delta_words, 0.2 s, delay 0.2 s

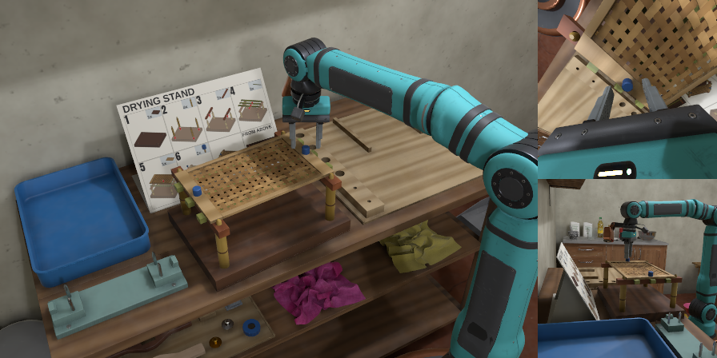R 61 765 1119, 0 100 0, -100 0 5, 50. Base. Camera 975, -2 62 79, 100 4 0

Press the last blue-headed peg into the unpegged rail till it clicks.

R right 19 up 75 near 33 tipaway 0 B500500500
